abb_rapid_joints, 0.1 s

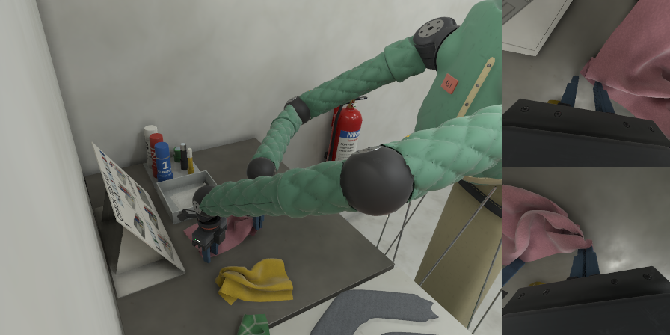R joints 48 28 -70 100 54 -94 -46, 706 -33 46, 0 0 -100, -94 -34 0, 3. L joints 86 17 -122 74 -85 57 -164, 868 45 17, 0 0 -100, -66 -75 0, 29. Torso joints 856. Base. Camera 915 818 838, -17 -82 -55, -98 18 3
T_ROB_R: MoveAbsJ [48.5,28.3,-69.6,100.3,53.9,-93.7,-46.2], vmax, fine, tool0;
T_ROB_R: g_MoveTo 2.9;
T_ROB_L: MoveAbsJ [85.6,17.4,-122.0,74.1,-85.1,56.5,-164.5], vmax, fine, tool0;
T_ROB_L: g_MoveTo 28.8;
Set_torso [855.6];
Set_base [0.0,0.0,0.0];

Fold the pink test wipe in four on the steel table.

T_ROB_R: g_MoveTo 2.2;
T_ROB_L: MoveAbsJ [85.5,17.3,-121.9,73.9,-85.1,56.6,-164.5], vmax, fine, tool0;
Set_base [0.0,-0.1,0.0];
